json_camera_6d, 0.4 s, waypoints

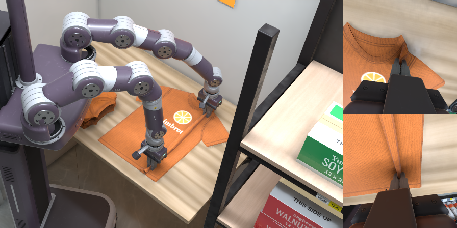R -75 202 1868, -9 68 73, 79 49 -36, 6. L 157 -4 2089, -7 65 75, 79 50 -36, 6. Base. Camera 1519, 9 -68 -73
{"right": {"position": [-0.075, 0.202, 1.868], "rotation": [0.607, -0.540, 0.583, 0.790, 0.494, -0.365], "gripper": 0.006}, "left": {"position": [0.157, -0.004, 2.089], "rotation": [0.611, -0.570, 0.549, 0.789, 0.496, -0.363], "gripper": 0.006}, "base": [0.000, 0.000, 0.000]}

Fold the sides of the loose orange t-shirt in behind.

{"right": {"position": [-0.074, 0.195, 1.861], "rotation": [0.605, -0.535, 0.589, 0.790, 0.495, -0.362], "gripper": 0.007}, "left": {"position": [0.156, -0.012, 2.083], "rotation": [0.608, -0.572, 0.550, 0.791, 0.496, -0.359], "gripper": 0.007}, "base": [0.000, 0.000, -0.001]}
